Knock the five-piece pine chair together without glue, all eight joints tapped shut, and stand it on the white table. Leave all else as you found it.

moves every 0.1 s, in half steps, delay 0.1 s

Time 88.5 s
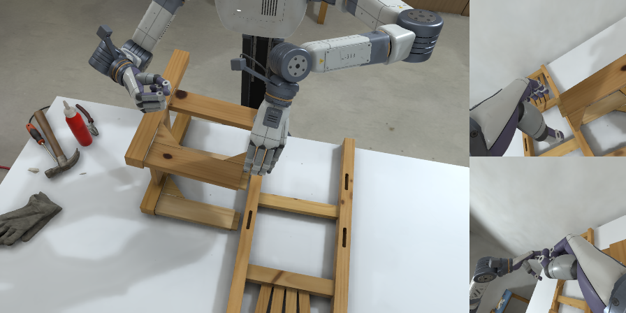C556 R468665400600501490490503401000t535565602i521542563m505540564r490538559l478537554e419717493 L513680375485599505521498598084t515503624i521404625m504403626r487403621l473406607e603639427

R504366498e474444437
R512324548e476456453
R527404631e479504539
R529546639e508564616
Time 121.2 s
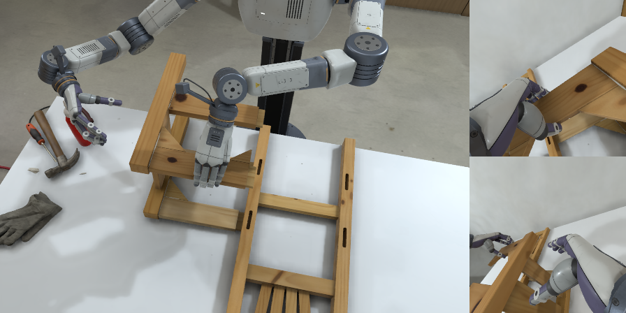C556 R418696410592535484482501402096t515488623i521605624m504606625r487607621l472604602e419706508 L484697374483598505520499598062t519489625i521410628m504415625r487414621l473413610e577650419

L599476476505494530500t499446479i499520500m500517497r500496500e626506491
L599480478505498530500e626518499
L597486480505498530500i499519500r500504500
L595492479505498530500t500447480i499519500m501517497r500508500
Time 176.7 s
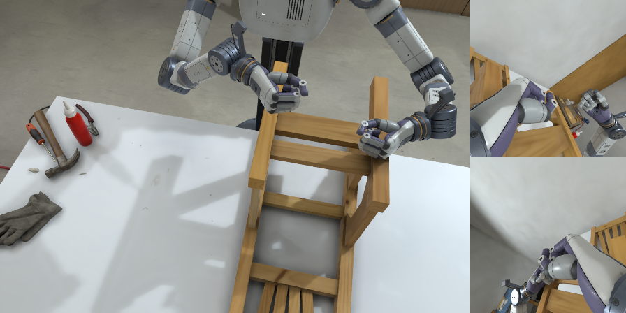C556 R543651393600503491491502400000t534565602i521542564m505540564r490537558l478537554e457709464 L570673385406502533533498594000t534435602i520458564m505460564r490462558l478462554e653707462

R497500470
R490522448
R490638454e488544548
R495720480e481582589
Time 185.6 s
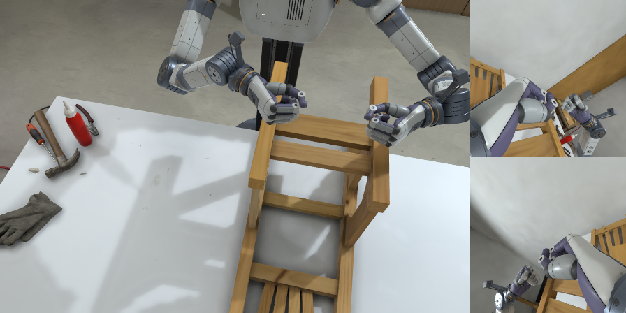C556 R542652386599502490490502401000t534565602i521542564m505540564r490537558l478537554e457707462 L570658384406502533533498594000t534435602i520458564m505460564r490462558l478462554e654700456

hold
hold
L500502500
hold
hold
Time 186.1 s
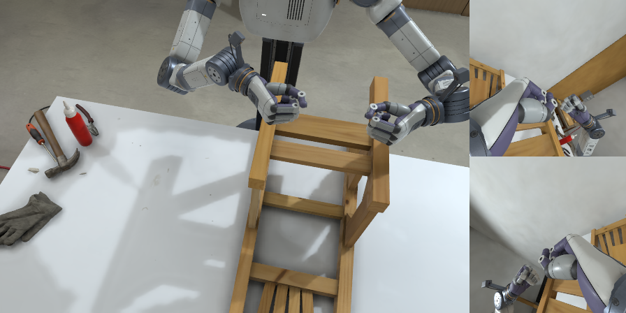C556 R542652386599502490490502401000t534565602i521542564m505540564r490537558l478537554e457707462 L570657384406502533533498594000t534435602i520458564m505460564r490462558l478462554e654700456

L500500504
hold
L500498502
hold
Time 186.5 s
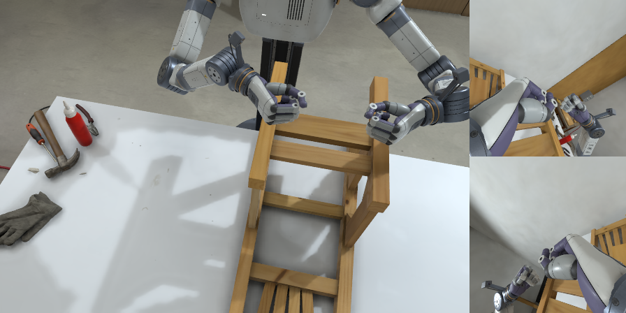C556 R542652386599502490490502401000t534565602i521542564m505540564r490537558l478537554e457707462 L570657385406502533533498594000t534435602i520458564m505460564r490462558l478462554e655700456

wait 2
Rt500500501i500498502
Rt499490509i500494520m500499509r500499503
Rt496469521i500507548m500506535r500497520l501496509
Rt487442522i502542559m499531555r497519554l500502535
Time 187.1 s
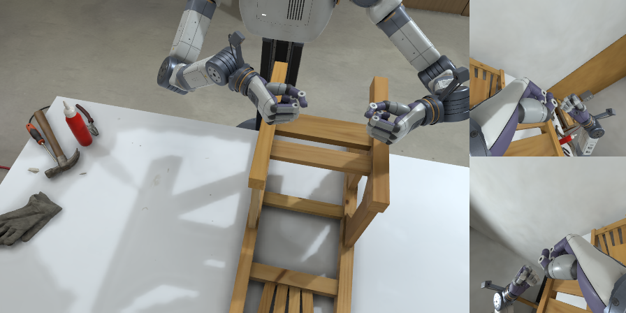C556 R542652386599502490490502401000t535563604i520539568m505539565r491537559l478537554e457707462 L570657385406502533533499594000t534435602i520458564m505460564r490462558l478462554e655700456

Rt482436512i503568542m499565550r497551560l497532553
Rt486452502i500558514m499560528r497565542l492564540
Rt491474496m500538506r499549513l492561515
Rt496491497i498509497m500514499r500523499l498539494
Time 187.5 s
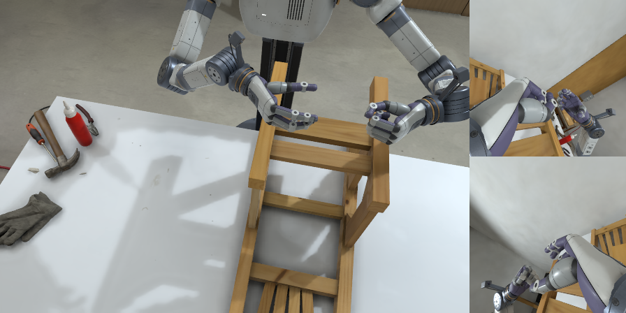C556 R542652386599502490490502401083t519497626i523597627m504593626r487578623l474564609e457707462 L570657385406502533533499594000t534435602i520458564m505460564r490462558l478462554e655700456

Ri500503499r500513497l501513495
hold
Rl500502499
Rr500502500l500502499
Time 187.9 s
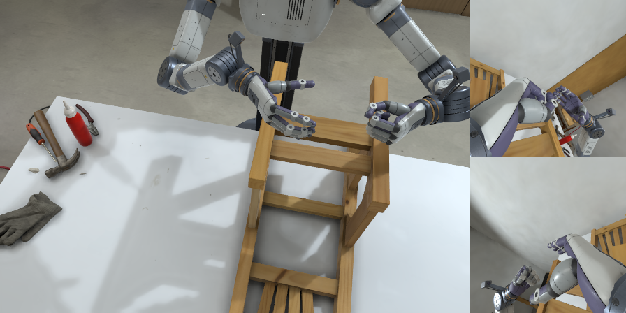C556 R542652386599502490490502401096t515488623i521605625m504606625r487605622l472602603e457707462 L570657385406502533533499594000t534435602i520458564m505460564r490462558l478462554e655700456

Li500501501
Lt499508509i500506517m500501507r500501502
Lt498528519i500496545m500498528r500503518l501504507
Lt489554523i502462560m499473553r498487549l501500533
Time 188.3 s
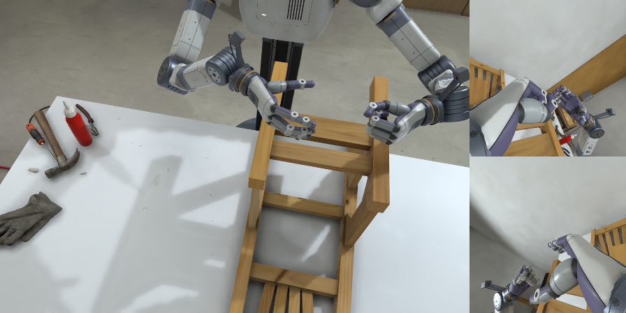C556 R542652386599502490490502401096t515488623i521606624m504606625r487607621l472604602e457707462 L570657385406502533533499594000t534440607i520463572m505461568r490463560l478463555e655700456

Lt483564512i501437546m499441552r495449561l497472552
Lt484551503i501439517m499443533r498436544l492433540
Lt489528497m500462509r499448516l492435516
Lt495511497i499487497m500481500r501476500l498463498
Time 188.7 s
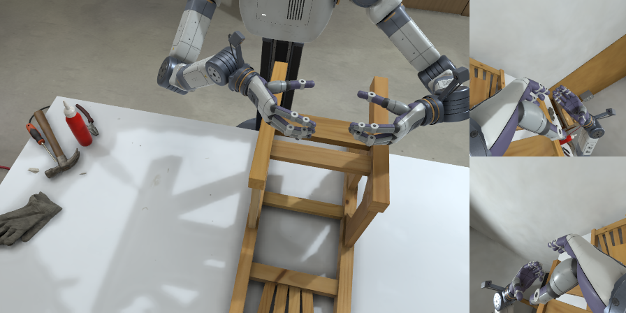C556 R542652386599502490490502401096t515488623i521606624m504606625r487607622l472604602e457707462 L570657385406502533533499594088t518507625i522401626m504407626r487413624l473422610e655700456

Lt498503499r500486498l500488495
Ll501496498
Li500499500l500495497
Ll500497499
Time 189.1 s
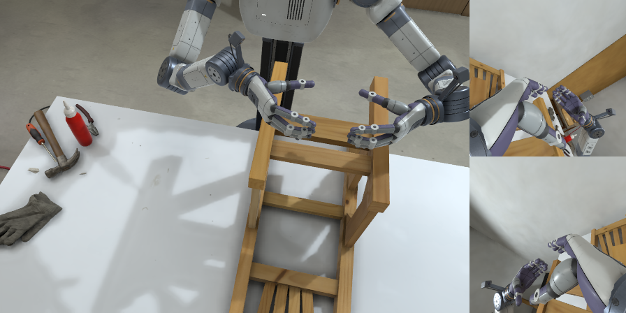C556 R542652386599502490490502401096t515488623i521606624m504606625r487607622l472604602e457707462 L570657385406502533533499594096t515512623i521395625m504394625r487394622l472398604e655700456

R496502500 L502500498498500498500
R470510503500504506500 L524502487496498494500l500499500
R440522508502510510500 L553502474494494488500
R416536511502512512500 L575510461494494488500
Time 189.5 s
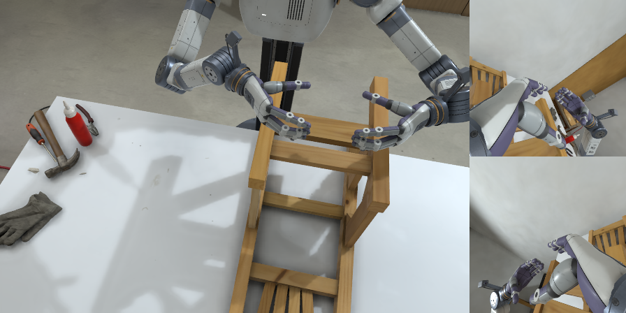C556 R538653386599505488488502401096t515488623i521606624m504606625r487607622l472604602e455707463 L574658383405505532532499595096t515513623i521394624m504394625r487393622l472396603e655699456

R406548511501512514500 L588522451494496490500
R404558506501512514500 L588538445496496492500
R412568501504512512500 L578552443496496494500
R420578495504510510500 L566568444496496494500e489500486
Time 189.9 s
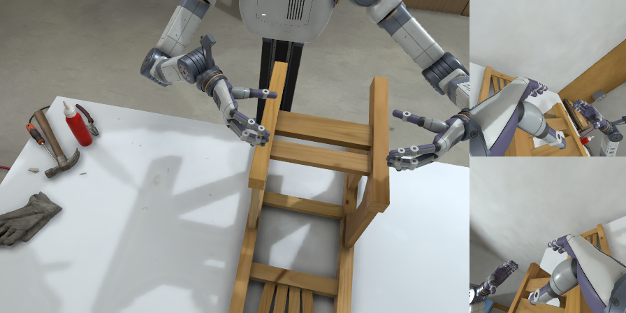C556 R518664387597515479478502402096t515488623i521606624m504606625r487607622l472604602e442709474 L591663372405513528528500596096t515513623i521394624m504394625r487393622l472395602e656696455

R428584491502508510500 L556580446496496492500
R438592486502506510500 L544590452496496490500
R449598480502504508500e476510543 L532598455498498490500
R461602477502502506500 L519602461498498490500
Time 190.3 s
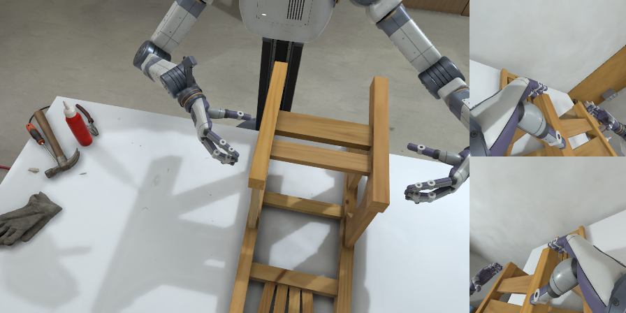C556 R504683385594522474473501404096t515488623i521606624m504606625r487607622l472604602e434712486 L602681361405519525526502597096t515513623i521394624m504394625r487393622l472395602e653697452

R471604473502498506500 L509604464498496490500
R481608469502496506500 L503608470498496490500
R491608468502494506500 L497608474498496488500
R499608466500494506500 L489608480498496488500
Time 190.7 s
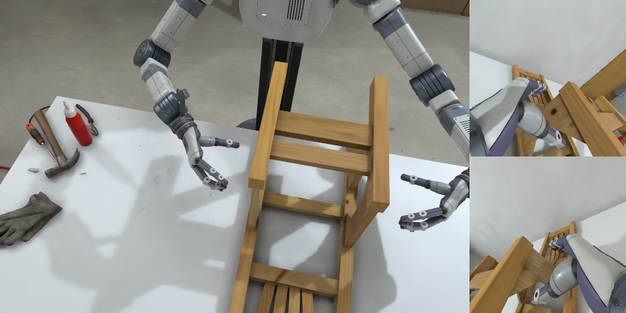C556 R498705379594526476475501403096t515488623i521606624m504606625r487607622l472604602e433715490 L604704354406526523524501597096t515513623i521394624m504394625r487393622l472395602e646700448

R505606466500494508500 L485608481498496488500
R513598468502494512500 L480602487498498488500
R519584471501496514500 L478590491498498488500e474512491
R529560477502500512500 L472566497498498490500e484514501
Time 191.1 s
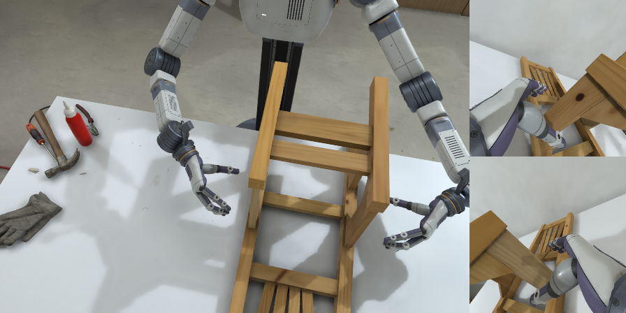C556 R500727372593532481479501402096t515488623i521606624m504606625r487607622l472604602e441719487 L601726351408534521522500598096t515513623i521394624m504394625r487393622l472395602e639704445

R534536487500502510500 L468542503498498494500e492518510
R524514495 L478520505
R510504498500500504500 L490506504
hold
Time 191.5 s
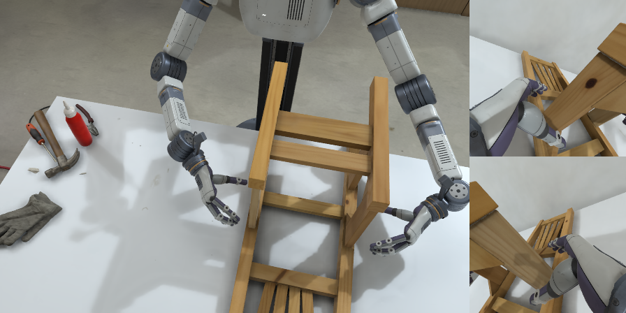C556 R505734370591537480479499402096t515488623i521606624m504606625r487607622l472604602e447720483 L596734351409538520521500598096t515513623i521394624m504394625r487393622l472395602e636707445

hold
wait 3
R498498502
hold
hold
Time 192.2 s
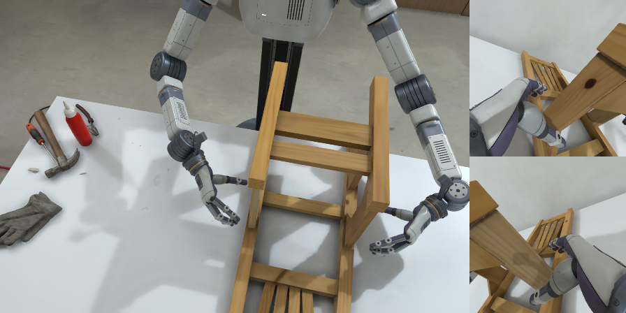C556 R505734370591538480479499402096t515488623i521606624m504606625r487607622l472604602e446720483 L596734351409538520521500598096t515513623i521394624m504394625r487393622l472395602e636708445

hold
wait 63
R524512497t500506502i500497501m500496500r500496500l500498501 L478508503500498500500t500496501i500505501m500503500r500504500l500503502
R546520492t500511502i500495501m500495500r500495500l500497502 L456518508t500495501i500509501m500505500r500505500
R554524490m500495500r500495500 L450522512t500495501r500505500l500503502
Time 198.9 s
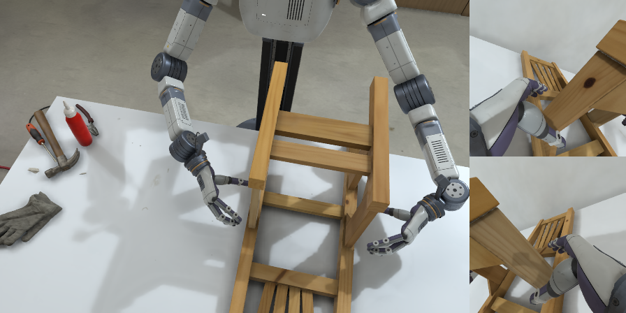C556 R508735370591538480479499402096t515490624i521604625m504605625r487605622l472603603e447720483 L593735351409538519520500598096t515511624i521397625m504395625r487395622l472397603e636708446

R544518490t500506500i500494500m500495500r500495500 L460518509t500493501i500506500m500505500r500505500l500503502
R526510495t500503500i500495500m500495500r500495500l500497501 L478510505t500493500i500505500m500505500r500505500l500504502
Rt500503500i500495500m500495500r500495500l500497502 Li500506500m500505500r500505500
Rt500504500i500495500m500495500r500495500l500498501 Lt500496500i500506500m500505500r500505500
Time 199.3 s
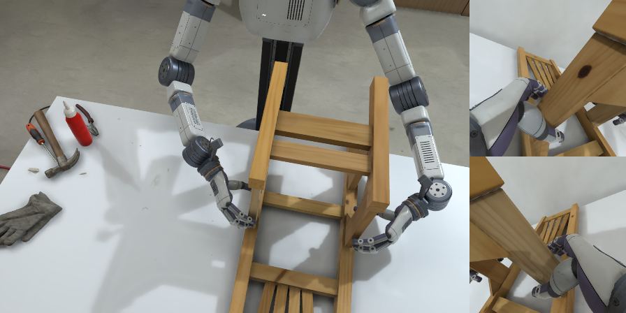C556 R516738368591538480479499402083t515499625i521596625m504598625r487598622l472599605e453722480 L586738353409538519520500598083t515502624i521406625m504402625r487402622l472401605e634712449

Rt500504500i500495500m500495500r500495500l500501500 L500500500t500494500i500505500m500505500r500505500l501501501
Rt500504500i500495500m500495500r500495500l500499500 Lt500494500i500506500m500505500r500505500
Rt500504500i500495500m500495500r500495500l500498501 Li500506500m500505500r500505500l501502501
Rt500504500i500495500m500495500r500495500 Lt500495500i500506500m500505500r500505500l500505502
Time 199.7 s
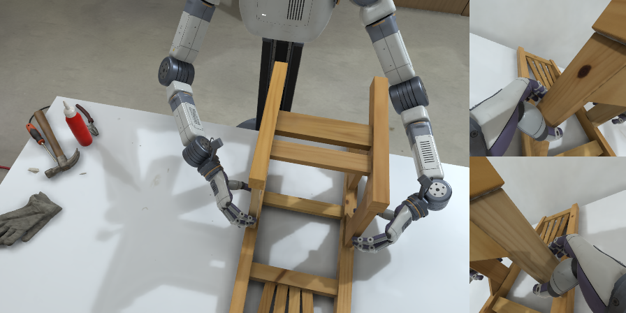C556 R516738368591538480479499402072t515504625i521590625m504592625r487592621l472598605e453722480 L586738353409538519520500598070t515496624i521414625m504408625r487408622l473404606e634713449

Rt500503500i500495500m500495500r500495500l500496502 Lt500495500i500501500m500505500r500505500l500505502
R500500500t500503500i500495500m500495500r500495500l500498501 Lt500495500m500505500r500505500
Rt500503500i500499500m500495500r500495500l500497501 Lt499500500m500505500r500505500l500507501
Rt500499500m500495500r500495500l500496502 Lm500505500r500505500l500506501
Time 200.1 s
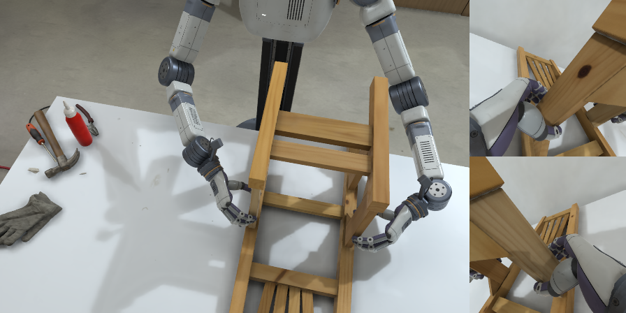C556 R516738368591538480479499402064t515507625i521586625m504587625r488586621l472595607e453722480 L586738353409538519520500598064t515493624i521414625m504414625r487414622l473409609e634713449

Rt501518499i500490500r500498500l500488502 Lt500490500i500505500m500502500r500501500l500507500
Rt502539493i499479498m500491499r500496500 Lt502468496i500516499m500507499r500503500
Rt504554482i499471495m500486497r500493500 Lt504450486i500525496m500512497r500506500
Rt504552483l500499500 Lt505446482i500529495m500515497r500507499
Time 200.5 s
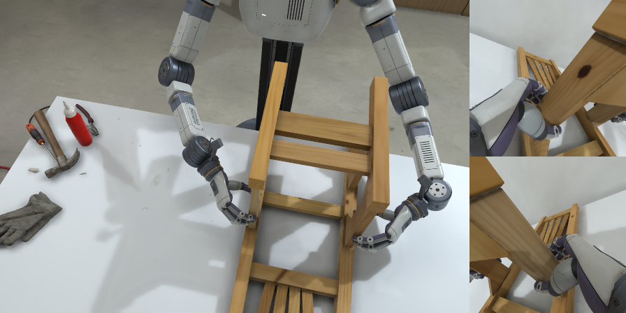C556 R516738368591538480479499402060t515510625i521585625m504585625r487585622l472583609e453722480 L586738353409538519520500598061t515491624i521416625m504415626r487415622l473417609e634713449

Rt505553481i500469493m500483496l500498500 Lt505446481i499531494m500517496l500502500
Rm500482496r501492499 Lr501508499
R500500498502500498500t505552481
Ri499469494
hold
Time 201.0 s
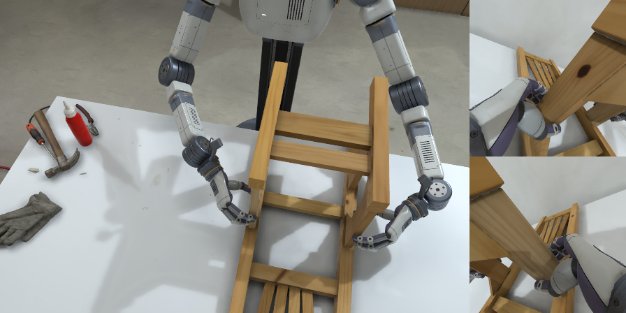C556 R516738368591537481479500402059t515510625i521584625m504585625r488585621l472581609e453722480 L586738353409538519521500598059t515490625i520416625m504415625r487415621l473419609e634713449

R500500500500500500500
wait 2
R500480500496500500500 L500480498496500502500
R500460500490500502500 L500458498490500504500
R500430500484502501500 L500432498484498505500
R498402504480502503500 L500402502480498507500
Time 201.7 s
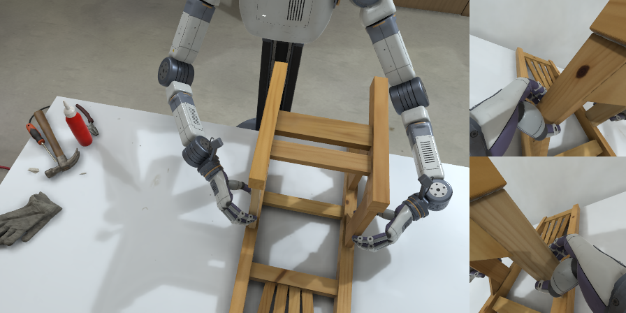C556 R516737368590538480480498402059t514511625i519585625m503585625r487585621l472581609e453722481 L586737353409538519521502598059t513490625i519415625m503415625r487415621l473419609e635713449

R496388512474500503500e474480497 L500386510476500507500
R489386518472500505500 L497384514472502505500
R483394515470500505500 L490394512470500507500
R477404513468502505500 L484406509468498509500e502504508
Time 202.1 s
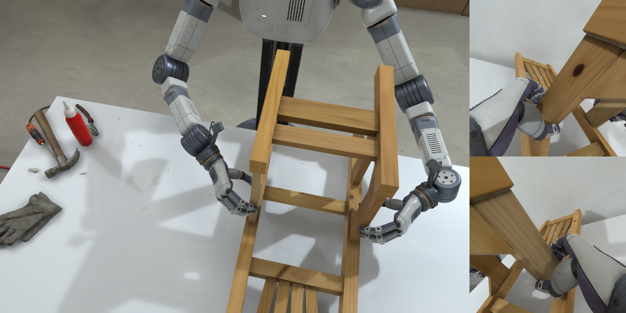C556 R515719368589538475480484403059t514510625i518585625m502584625r487584621l472581609e448719480 L585719352408537514521516596059t513489625i518415625m503415625r487416621l473419609e638712451

R475414515466502505500 L480414511466500509500e498506506
R473412517466500507500 L479410515466500509500e492506502
R475412521466500507500 L481410519468500509500e490508502
R475414525466500505500m502485497r500493500 L481416523468500509500e488510502
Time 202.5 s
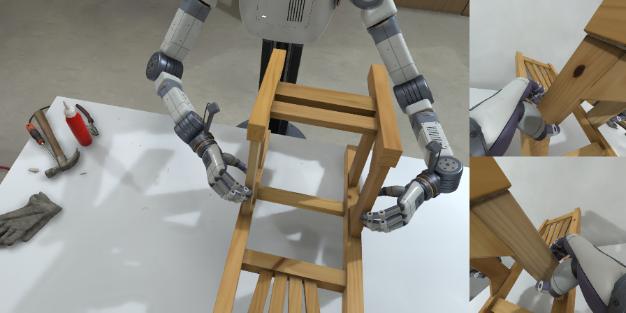C556 R511703368587535466480463409059t513510624i518584625m503584625r488584621l472581609e443717481 L580703353407535506520538591059t512490625i518416625m503416625r487416621l473419609e638713452

R477420529468500505500 L483422527468500509500e490512506
R479424531468500507500 L485424531468500509500e488512508
R479428535468500507500 L485428533468500507500e486514507
R479432537468500507500r501493499 L485432535468500507500i502529494m501514497r500506500e482516505
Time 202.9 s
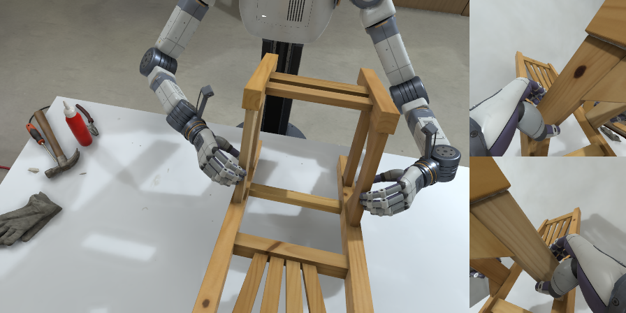C556 R506689371586531459482443420059t513509624i519583625m503583625r487583622l472581609e439714483 L576689356405531499517557580059t513491624i518417625m503417625r488417621l473419609e636715453

R479438537468500507500 L485438535468500509500e478518503
R479442537468498505500 L485442535468500509500i502529494m501514497r500507500e476518503
R481446537468498505500 L485446533468500509500e472516503
R483448535468500507500 L485450533468500509500e470516501
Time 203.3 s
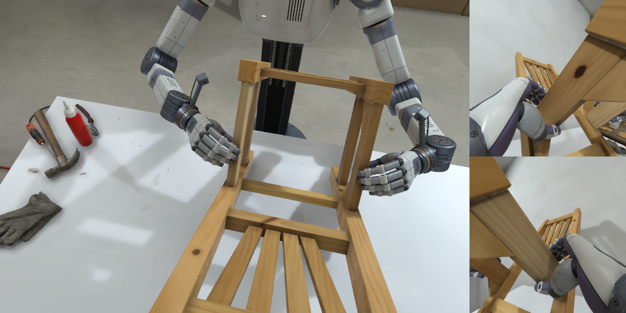C556 R502678376585526453486426434059t514507624i519582625m504582625r488581621l472581609e440717486 L572678361404525493514574566059t513492624i519418625m504418625r487419622l473419609e632718453

R485454535468500507500r500493499 L489456534468500509500r501507499
R489462536468500505500 L493462534470500507500
R495466534468500505500 L499466532470500507500
R499470532468500507500 L503472532468500509500
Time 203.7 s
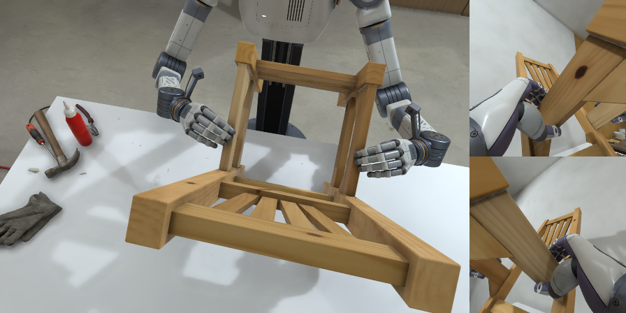C556 R499671381584519448490413451059t514506624i519581625m504581625r488580621l472581609e448724487 L569671366403519488511587549060t514494624i519420625m504420625r488420621l473419609e626722454

R501476530468500507500 L505478530468500509500
R501482528468500505500r500493499 L505482528468502509500
R501490520470500505500e538512495 L503488520470502509500r500507499
R501496514470498505500e524504493 L502494512470500507500
